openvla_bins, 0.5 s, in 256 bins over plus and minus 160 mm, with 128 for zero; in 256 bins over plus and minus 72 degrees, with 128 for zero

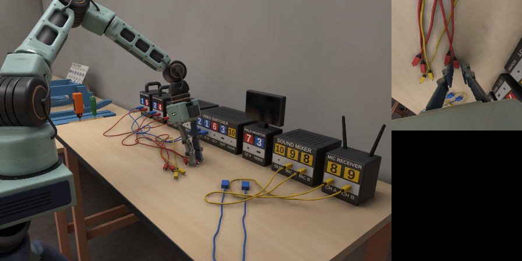R -2 85 1030, 24 97 10, 64 -23 74, 23. Base. Camera 415, 0 -95 -30

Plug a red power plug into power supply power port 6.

123 127 132 128 128 128 0 128 128 128
